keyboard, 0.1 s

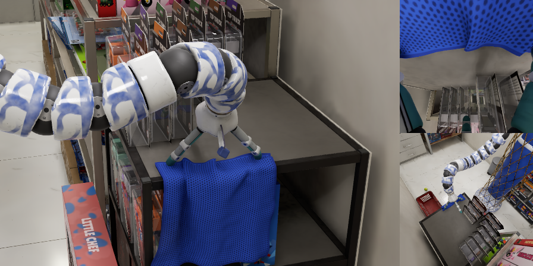R 28 595 1275, -11 79 60, -92 -31 25, 142, tips 0 -110 126, 96 55 128, -96 55 129. Camera 1472, 0 41 91, 100 -1 0

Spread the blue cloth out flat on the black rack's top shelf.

> d3 w14 q1
